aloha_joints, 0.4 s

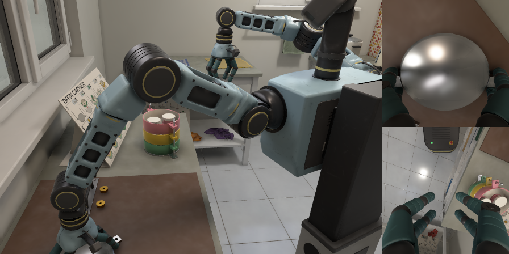R joints 118 1 -96 64 117 -98 -27, 472 48 302, 0 0 -100, 0 100 0, 35, tips 19 -25 131, 19 25 131, -19 25 131, -19 -25 131. L joints 4 125 -86 95 -15 31 35, 106 658 12, 1 1 -100, -35 94 0, 112, tips 19 84 120, 19 -83 120, -19 -84 120, -19 82 121. Torso joints 707. Base. Camera -461 672 636, 79 -42 -44, -46 -89 2
[0.076, 2.180, -1.497, 1.652, -0.254, 0.539, 0.613, 1.00, 0.019, 0.084, 0.120, 0.019, -0.083, 0.120, -0.019, -0.084, 0.120, -0.019, 0.082, 0.121, 2.054, 0.011, -1.671, 1.109, 2.046, -1.704, -0.465, 0.31, 0.019, -0.025, 0.131, 0.019, 0.025, 0.131, -0.019, 0.025, 0.131, -0.019, -0.025, 0.131, 0.707, 0.000, 0.000, 0.000]

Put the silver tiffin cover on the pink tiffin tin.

[-0.027, 2.315, -1.340, 2.003, -0.412, 0.347, 0.546, 1.00, 0.019, 0.084, 0.120, 0.019, -0.084, 0.120, -0.019, -0.084, 0.120, -0.019, 0.084, 0.120, 2.054, 0.011, -1.671, 1.110, 2.046, -1.703, -0.464, 0.32, 0.019, -0.026, 0.131, 0.019, 0.026, 0.131, -0.019, 0.026, 0.131, -0.019, -0.026, 0.131, 0.707, 0.000, 0.000, 0.000]
